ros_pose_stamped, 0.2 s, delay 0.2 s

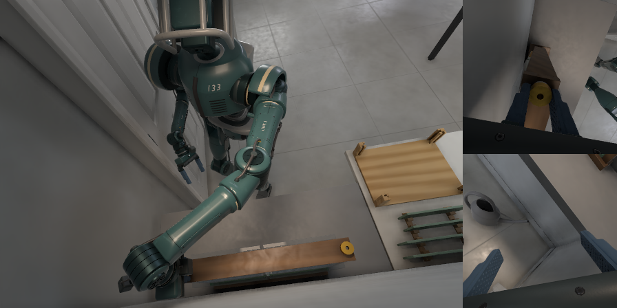R 293 -73 46, 42 60 -68, 83 5 56, 110. L 621 240 435, -1 0 -100, -82 -57 1, 28. Base. Camera 539 448 1076, -36 -35 -87, -47 87 -16
right_pose: {position: {x: 0.2925, y: -0.0730, z: 0.0459}, orientation: {x: -0.562, y: -0.724, z: -0.399, w: 0.017}}
right_gripper: {position: 0.1100}
left_pose: {position: {x: 0.6212, y: 0.2401, z: 0.4352}, orientation: {x: 0.885, y: -0.466, z: -0.002, w: 0.002}}
left_gripper: {position: 0.0276}
base: {forward: 0.0000, left: 0.0000, turn_left: 0.000}

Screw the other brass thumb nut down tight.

right_pose: {position: {x: 0.2927, y: -0.0731, z: 0.0462}, orientation: {x: -0.562, y: -0.724, z: -0.399, w: 0.017}}
left_pose: {position: {x: 0.6206, y: 0.2387, z: 0.4352}, orientation: {x: 0.574, y: -0.819, z: -0.002, w: 0.007}}
left_gripper: {position: 0.0245}
base: {forward: -0.0001, left: 0.0001, turn_left: 0.000}
